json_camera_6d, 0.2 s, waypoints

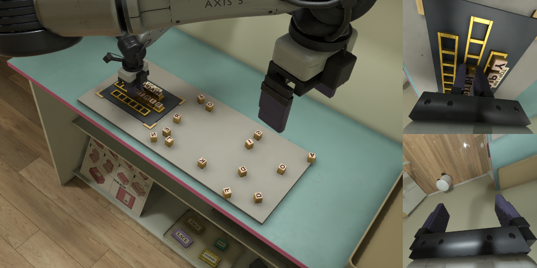R 128 -45 587, -6 67 74, 74 -46 48, 94. L -229 -153 1529, -6 68 73, 62 -55 56, 19. Base. Camera 1082, 6 -67 -74
{"right": {"position": [0.128, -0.045, 0.587], "rotation": [-0.667, -0.575, 0.474, 0.743, -0.462, 0.484], "gripper": 0.094}, "left": {"position": [-0.229, -0.153, 1.529], "rotation": [-0.785, -0.486, 0.384, 0.617, -0.554, 0.559], "gripper": 0.019}, "base": [0.000, 0.000, 0.000]}

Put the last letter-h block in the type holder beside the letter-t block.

{"right": {"position": [0.128, -0.045, 0.587], "rotation": [-0.667, -0.575, 0.474, 0.743, -0.462, 0.484], "gripper": 0.094}, "left": {"position": [-0.228, -0.152, 1.530], "rotation": [-0.785, -0.486, 0.385, 0.617, -0.555, 0.558], "gripper": 0.031}, "base": [0.000, 0.000, 0.000]}
